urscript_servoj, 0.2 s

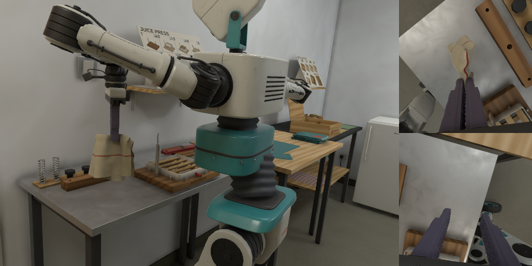R joints 122 106 -95 134 -77 115 -56, 235 -418 238, 0 0 -100, -100 3 0, 50. L joints 118 43 -112 115 -73 79 -59, 401 177 201, 0 0 -100, 82 -57 0, 3. Torso joints 360. Base. Camera -348 885 450, 50 -84 -21, -85 -52 7
servoj([2.1250, 1.8491, -1.6520, 2.3447, -1.3447, 1.9991, -0.9861]) # right
rq_move(156) # right
servoj([2.0556, 0.7552, -1.9609, 2.0112, -1.2750, 1.3857, -1.0229]) # left
rq_move(249) # left
set_torso([0.360])
set_base([0.000, 0.000, 0.0000])

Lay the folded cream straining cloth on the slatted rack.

servoj([2.1257, 1.8526, -1.6499, 2.3457, -1.3438, 2.0011, -0.9877]) # right
servoj([2.0551, 0.7527, -1.9607, 2.0113, -1.2754, 1.3851, -1.0209]) # left
rq_move(244) # left
set_base([0.000, 0.000, -0.0831])
